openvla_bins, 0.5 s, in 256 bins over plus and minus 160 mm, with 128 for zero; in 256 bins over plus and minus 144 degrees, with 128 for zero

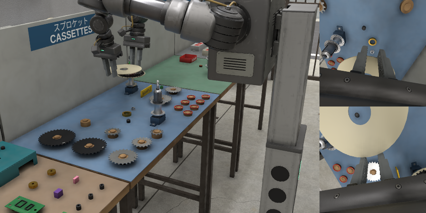R -106 -186 1578, -7 96 25, -84 -20 51, 22. L -192 -132 1448, 11 86 49, -84 -18 50, 22. Base. Camera 648, 0 -93 -38

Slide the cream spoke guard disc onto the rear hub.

132 128 126 128 128 128 50 132 128 126 128 128 128 51 82 129 126
